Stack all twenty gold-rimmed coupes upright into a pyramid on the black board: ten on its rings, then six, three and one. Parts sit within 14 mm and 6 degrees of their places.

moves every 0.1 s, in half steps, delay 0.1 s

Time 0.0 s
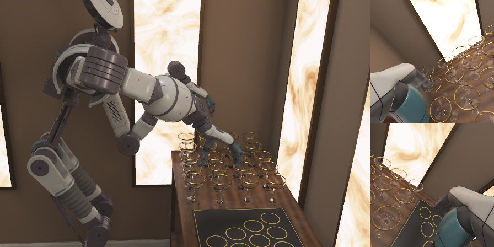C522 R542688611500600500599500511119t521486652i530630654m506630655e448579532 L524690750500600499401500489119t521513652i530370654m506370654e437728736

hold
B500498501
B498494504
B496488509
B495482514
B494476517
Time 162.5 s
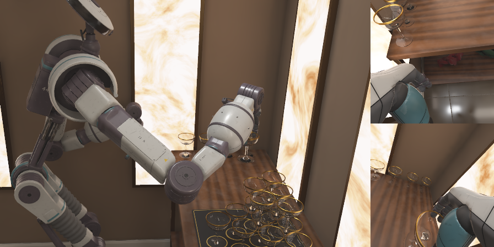C522 R574676648501600501536499593073t522512653i530607655m506605654e507671543 L452746723469586460419454463119t521514652i530370654m506370654e343727717

R471462397500484502500
R471462397498484502500
R473464398498482502500
R473464398500482502500
R471466397500484502500
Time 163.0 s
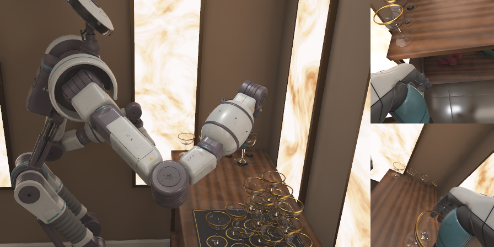C522 R566667621501600500521499598073t522512653i530607655m506605654e496661522 L452746723469586460419454463119t521514652i530370654m506370654e343728717

R472470395498484502500
R470472393497484504500
R472476395499486504500
R475484404500488502500
R476490410500488502500
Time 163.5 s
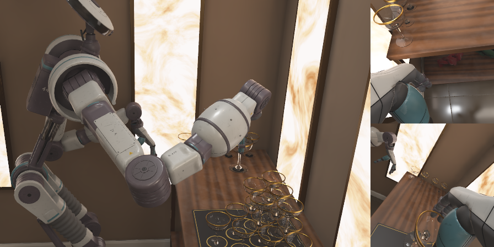C522 R558659594500600501508499600073t522512653i530607655m506605654e482649504 L453746723469586460419454463119t521514652i530370654m506370654e343728717

R478496420500490502500
R481506431498492502500e459494476
R484514437498494502500e470540496
R487532448500494502500e473556502
R491550460498494502500e475548503
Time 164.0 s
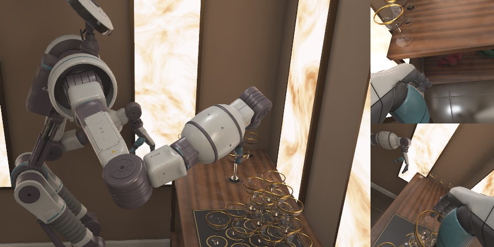C522 R553660575500600501500499600073t522513653i530607655m506605654e469644495 L452746723469586460419454463119t521514652i530370654m506370654e343727717

R495574477498492500500e479544505
R499588492498492500500
R500592500498494502500
R500580502500496500500
R500560500500496500500
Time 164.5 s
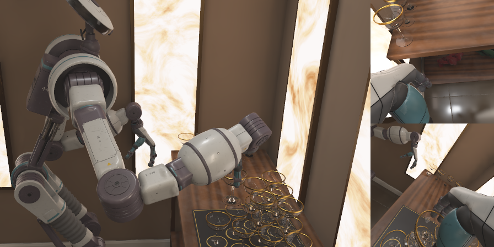C522 R552682571500600500493500600073t522513653i530607655m506605654e463656497 L452746723469586460419454463119t521514652i530370654m506370654e343727717

R498542500
R500522500
hold
hold
R508514503504500499500
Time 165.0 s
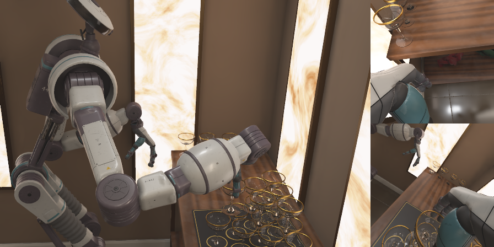C522 R552690571500600500492500600073t522513653i530607655m506605654e462661498 L453746723469586460419454463119t521514652i530370654m506370654e343727717

R514530504506500499500
R516536504506500499500
R514528502504500499500
R506522501
R500514500502500500500
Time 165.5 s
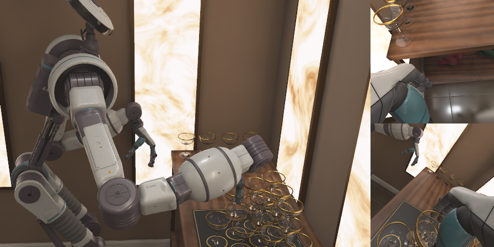C522 R555697572500600505492496600073t521513653i530607655m506605654e462665500 L453746723469586460419454463119t521514652i530370654m506370654e343727717

hold
R500508498t502510500i499491500
hold
hold
Rt501507500i500494500m501498500
R500502500t500503500i500498500m500499500
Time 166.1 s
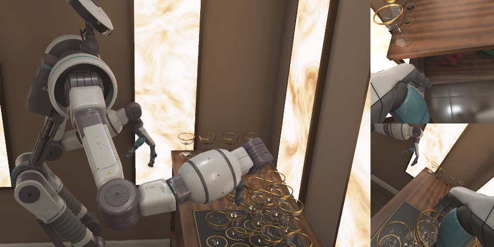C522 R555698572500600505492495600072t522513654i529607655m506605654e462667501 L452746723469586460419454463119t521514652i530370654m506370654e343727717

Rt499500500i500501500m500501500
Rt500499500
Ri500501500m500501500
Rt500499500i500501500m500502500
R500498498t500497500i500503500m500504500
Rt500492500i500507500m500507500
R500496500t500489500i500509500m500509500
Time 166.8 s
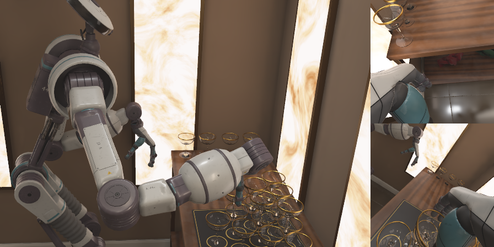C522 R555698572500600505492495600079t522510654i529610655m505609654e462667501 L452746723469586460419454463119t521514652i530370654m506370654e343727717

R500492500t500488500i500510500m500510500
R500478500t500488500i500506501m500510501
R500462502t500489499i500510499m500511500
R496450516496500499500t500492499i500508499m500508500
R491448535494502499500i500505499
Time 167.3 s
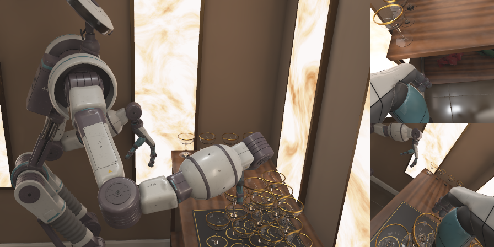C522 R555692572500600505492495600114t521491653i530626654m505625655e462665500 L453746723469586460419454463119t521514652i530370654m506370654e343727717

R486456561494502501500i500499500
R481466584494504501500i500499501
R477482600498506500500
R476492606500506500500
R475502608502506500500
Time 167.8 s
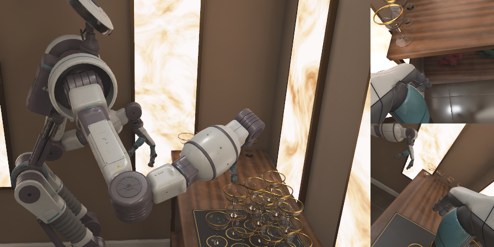C522 R550683592500600500496500600119t521488653i530628654m505628655e470661502 L452746723469586460419454463119t521514652i530370654m506370654e343727717

R475506610502508500500
R475512612502508500500
R475512610502508498500
R475516610502510498500e533552557
R473518607504510501500e532556563
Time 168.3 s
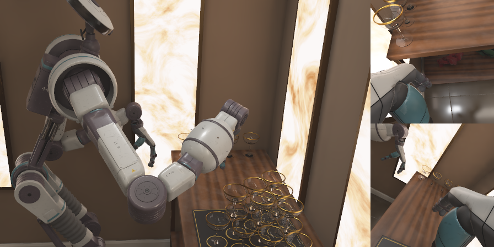C522 R544685620500600499503501600118t521488653i530627655m505628655e480670513 L453746723469586460419454463119t521514652i530370654m506370654e343727717

R473520607504510501500e533552569
R475520608502510498500e533548571
R475520608502510498500e530548575
R473522607502510500500e528548578
R476520606502510500500e525546582
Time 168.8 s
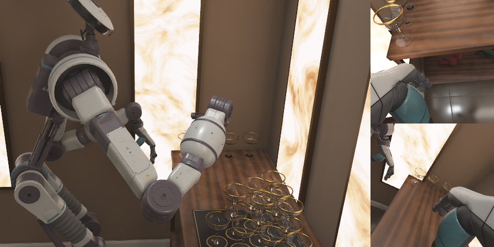C522 R537691649500600500512500599118t521488653i530627655m505628655e489683531 L452746723469586460419454463119t521514652i530370654m506370654e343727717

R476522606502510498500
R475522608502510498500
R473522607500510500500
R474522605500510500500
R476522606502510498500
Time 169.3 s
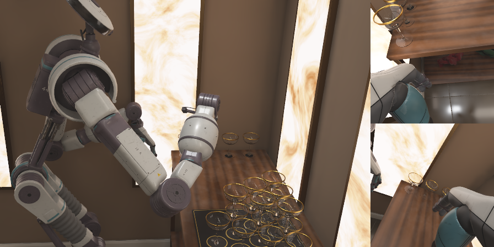C522 R530697678499600499521501598118t521488653i530627655m505628655e496694555 L452746723469586460419454463119t521514652i530370654m506370654e343727717

R476522606502510498500
R476522606502510498500
R476522606502510500500
R474524605500510500500
R476524606500508498500
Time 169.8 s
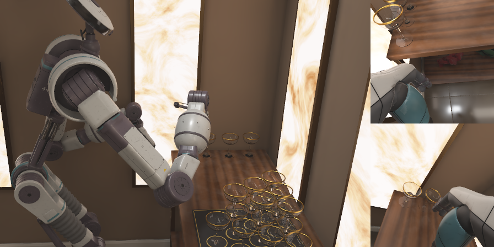C522 R524703706499600500530500595118t521488653i530627655m505628655e498701580 L452746723469586460419454463119t521514652i530370654m506370654e343727717

R476524606502508498500
R476526606502508500500
R474528605502508500500
R474530603500506498500
R477530600500506498500
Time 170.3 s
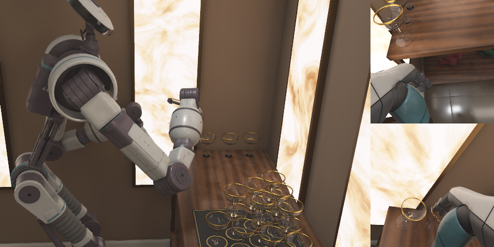C522 R517709734499600500537500593118t521488653i530627655m505628655e496705606 L452746723469586460419454463119t521514652i530370654m506370654e343727717

R480530588
R484530573502502500500
R489526549
R494522527
R498514512
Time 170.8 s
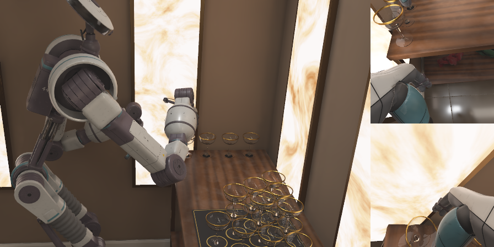C522 R512716753500600499539501592118t521488653i530627655m505628655e492705624 L452746723469586460419454463119t521514652i530370654m506370654e343727717

hold
hold
hold
R498524502t500506501i500498500m500497500
R495546505t500509501i500494500m500493500
R495552505t500511501i500492500m500490500
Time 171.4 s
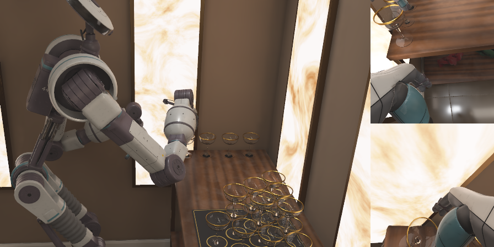C522 R512719754500600500539500592116t522490653i530625655m505627655e491706625 L452746723469586460419454463119t521514652i530370654m506370654e343727717

R497540504t500510500i500493499m500490500
R500524500t500510499i500493499m500490500
Rt500509499i500492499m500490500
Rt500509500i500491500m500489500
Rt500505500i500495500m500495500
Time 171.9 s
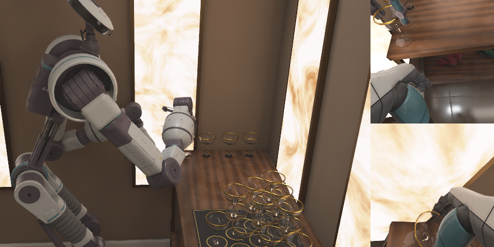C522 R512728755500600500539500592083t522507653i529611654m505611655e488709623 L452746723469586460419454463119t521514652i530370654m506370654e343727717

Rt500499500i500499500m500495500
Rt500502500i500498500m500499500
R500496500t500508500i500495500
R500484500t500513500i500493500m500498499
R500464500t500513500i500492500m500497499
R500438500i500491500m500495499
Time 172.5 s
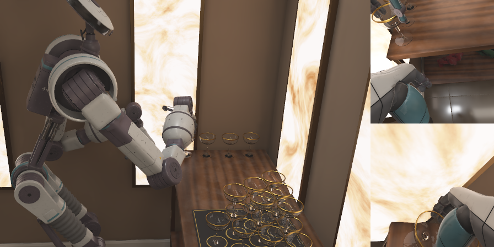C522 R512726755500600500539500592076t522511653i530608654m505606654e488709624 L452746723469586460419454463119t521514652i530370654m506370654e343727717

R498416500500502500500
R498400500t501512500
R501394496500504500500i500491500
R507394481e540460517
R513400465500504500500e568438487
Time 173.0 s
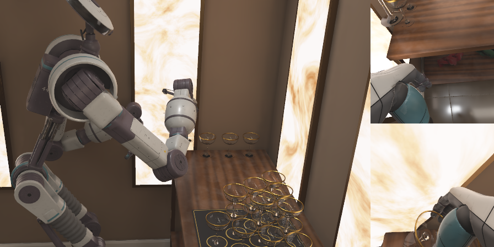C522 R512702754500600501542499591075t522511653i530607654m505605654e493702629 L452746723469586460419454463119t521514652i530370654m506370654e343727717

R524414443498506500500e592422450
R532428424498506500500e591420423
R538448410500506502500e571438411
R541458405500506502500e543462409
R542472401500506502500e522484412
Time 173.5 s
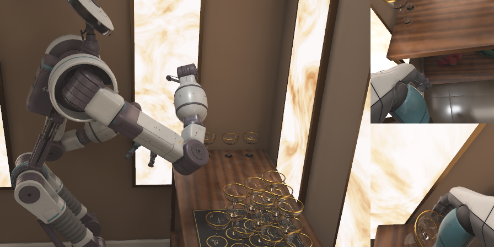C522 R519682737501600501546499589075t522511653i530607654m505605654e513685616 L453746723469586460419454463119t521514652i530370654m506370654e343727717

R542478401500506502500e512492413
R542484399498508502500
R544480399498508500500
R542482399498508500500
R542482399498508500500
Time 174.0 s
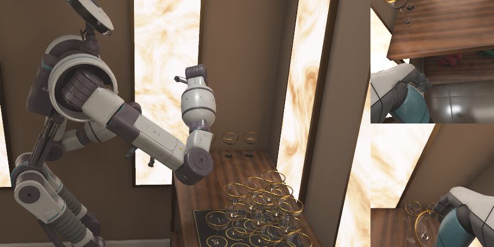C522 R530676710501600501552499586075t522511653i530607654m505605654e516683593 L453746723469586460419454463119t521514652i530370654m506370654e343727717

R542482399498508502500
R542482399500508502500
R544482401500508500500
R542482401498508500500
R542480401498508500500
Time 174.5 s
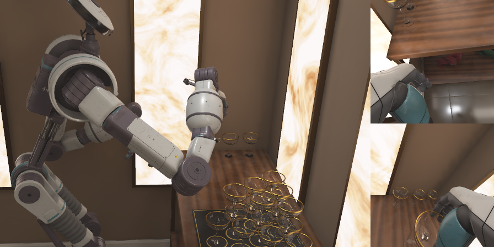C522 R541672683500600501558499582075t522511653i530607654m505605654e513680569 L453746723469586460419454463119t521514652i530370654m506370654e343727717

R542480401498508500500
R542482399498508500500e477470412
R542482401500508500500e473468414
R542480401500508500500
R540480400498508502500
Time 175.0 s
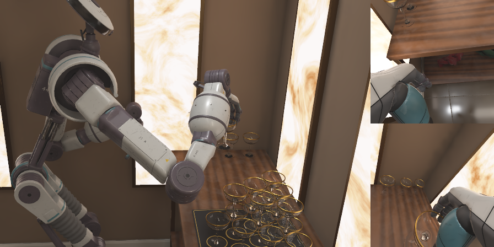C522 R552667657501600501564499577075t522511653i530607654m505605654e507673546 L453746723469586460419454463119t521514652i530370654m506370654e343727717

R542480401498508502500
R542482401500508500500e464482439
R542482401500508500500e463486445
R542482399498508500500
R542482399498508500500
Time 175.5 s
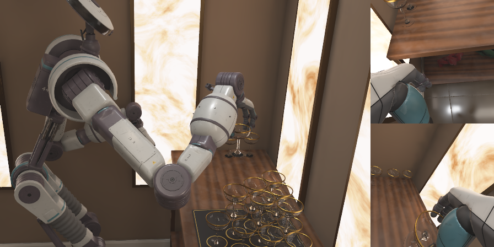C522 R563661630500600501569499572075t522511653i530607654m505605654e498667528 L452746723469586460419454463119t521514652i530370654m506370654e343727717

R542484401498506500500
R542484401500506500500
R542484401500508500500
R542486401498508500500
R542486399498506500500
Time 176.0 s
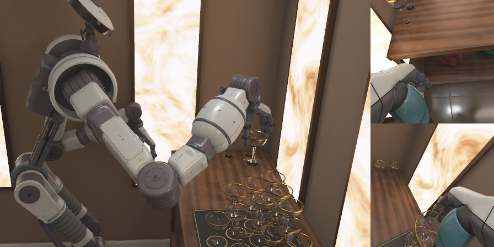C522 R574657603500600501574500568075t522511653i530607654m505605654e489658513 L452746723469586460419454463119t521514652i530370654m506370654e343727717

R542490399498504500500
R542494401500504500500
R542498401500506500500
R541504403
R536512416498504500500
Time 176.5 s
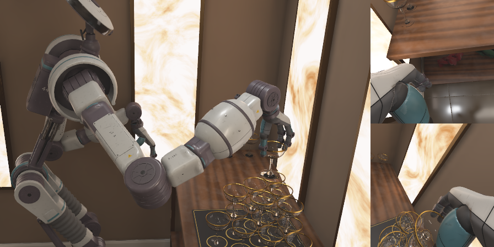C522 R586656576500600501577500564075t522511653i530607654m505605654e482651505 L452746723469586460419454463119t521514652i530370654m506370654e343727717

R527522435
R516526460
R509524479
R503514492
hold
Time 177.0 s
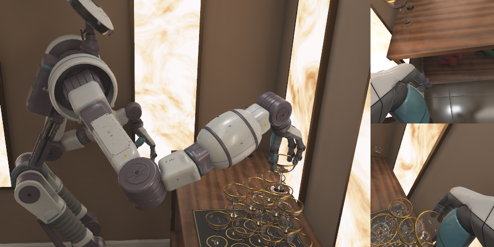C522 R591661563500600500577500563075t522511653i530607654m505605654e478650502 L452746723469586460419454463119t521514652i530370654m506370654e343727717

hold
hold
hold
R500514498
R499528496
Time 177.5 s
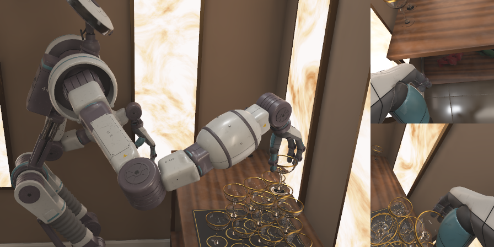C522 R591662564500600500577500563075t522511653i530607654m505605654e478650502 L453746723469586460419454463119t521514652i530370654m506370654e343727717

R499532494
R499524496
R498518498
R500512500
R500506500
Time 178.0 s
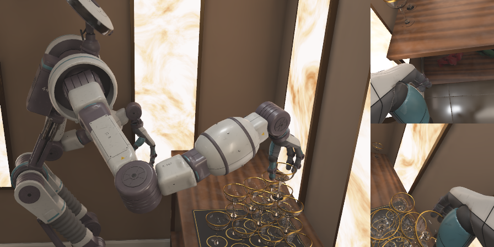C522 R591668562500600500577500563075t522511653i530607654m505605654e475652501 L452746723469586460419454463119t521514652i530370654m506370654e343727717

hold
Ri499491500m501496500
hold
Rt501509500i499494500m501497500
Rt500503500i500498500m500499500
Rt500499500i501500500m499500500
Ri500501500m499501500
Rt500499500i500501500m500501500
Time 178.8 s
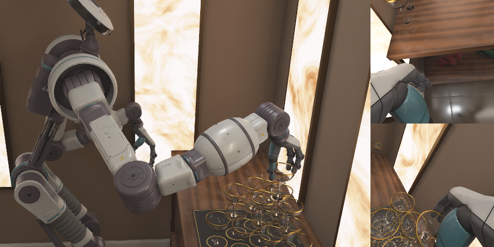C522 R591669562500600500577500563076t522510653i530607654m505605654e475652501 L452746723469586460419454463119t521514652i530370654m506370654e343727717

Ri500502500m500502500
R500498500t500497500i500504500m500504500
Rt500493500i500506500m500507500
R500498500t500490500i500508500m500509500
R500496500t500489500i500509500m501511500
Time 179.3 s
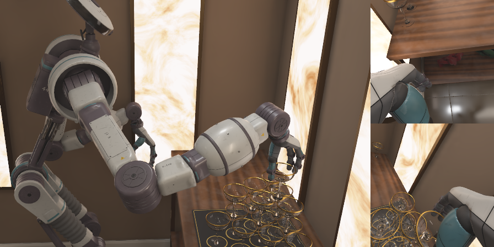C522 R591669562500600500577500563088t522504653i530613654m505612654e475652501 L452746723469586460419454463119t521514652i530370654m506370654e343727717

R500492500t500489500i500507501m501511500
R500478500t500490499i500509500m500511500
R499462504i500504500m500508500
R496450516t500497499i500504499m500504500
R492448533
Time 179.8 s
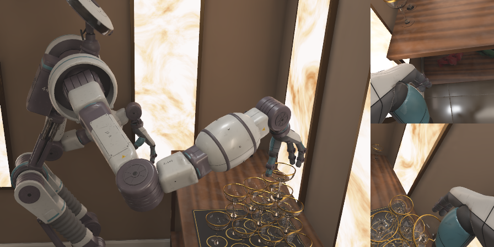C522 R590663563500600500577500563117t521489653i530625655m506628654e476650501 L452746723469586460419454463119t521514652i530370654m506370654e343727717

R484460562
R478476588502498500500i500501500
R473494607
R470506617500498500500e537536541
R468516621500496500500
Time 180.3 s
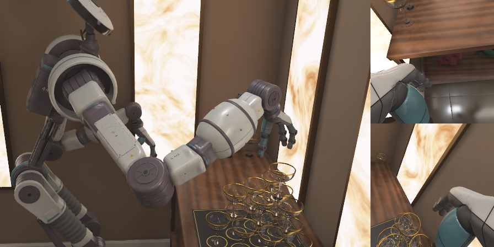C522 R585656584500600500577500564119t521488652i530628654m506628654e483651506 L452746723469586460419454463119t521514652i530370654m506370654e343727717

R468520621
R470524621502496500500
R470528621502496500500
R470532619500496500500
R470532617500496498500
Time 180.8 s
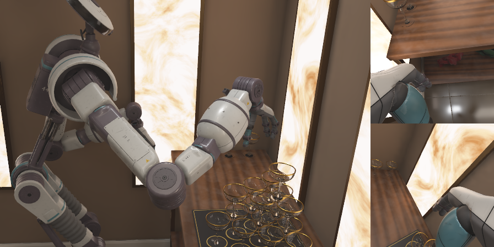C522 R577662616500600500575500566119t521488652i530628654m506628654e494662520 L452746723469586460419454463119t521514652i530370654m506370654e343727717

R468534617
R468534617502496500500
R470534619502494500500
R470536619
R470536617500496500500
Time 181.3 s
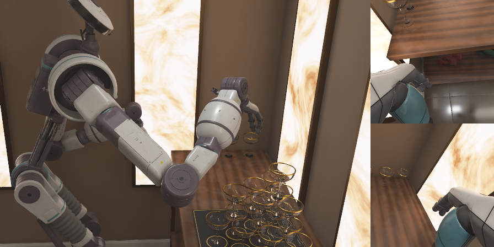C522 R569672648500600500572500569119t521488652i530628654m506628654e504672539 L452746723469586460419454463119t521514652i530370654m506370654e343727717

R468534617500496500500
R468536617502496500500
R470536619502496500500
R470536617500494500500
R470534617500494498500
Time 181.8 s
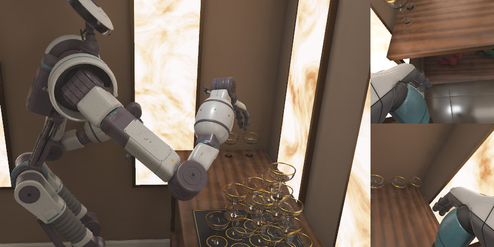C522 R561681679499600500570500572119t521488652i530628654m506628654e510681563 L452746723469586460419454463119t521514652i530370654m506370654e343727717

R470536617502496498500
R468536617502496500500
R468538617
R468538617502496498500
R470542617502496498500
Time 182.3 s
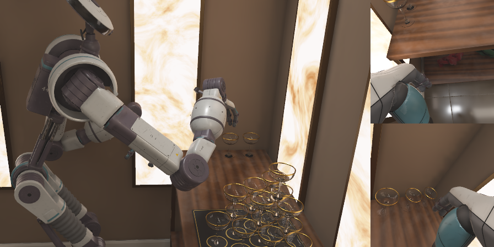C522 R552691710499600500567501574119t521488652i530628654m506628654e512687588 L452746723469586460419454463119t521514652i530370654m506370654e343727717

R470542617
R470544615500498500500
R471548613500496498500
R471552607502496498500e481508580
R473556599e478508572
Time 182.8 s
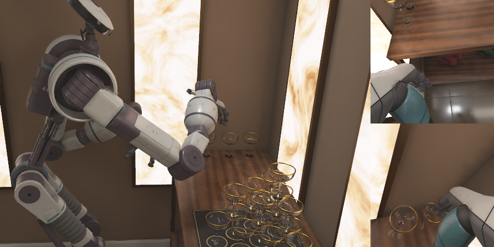C522 R545703741500600499564501576119t521488652i530628654m506628654e509691614 L452746723469586460419454463119t521514652i530370654m506370654e343727717

R479556580
R486552561
R493544535
R496534518
R499520504
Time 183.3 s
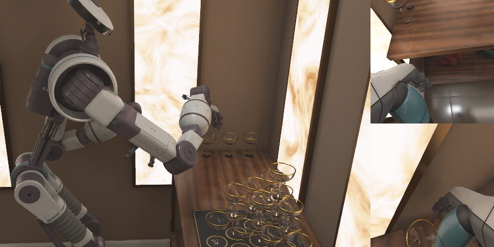C522 R540716758500600500564500577119t521488652i530628654m506628654e504693629 L452746723469586460419454463119t521514652i530370654m506370654e343727717

R500506500
hold
hold
R500524500t500505501i500498500m500498500
R498544498t500509501i500495500m500495500
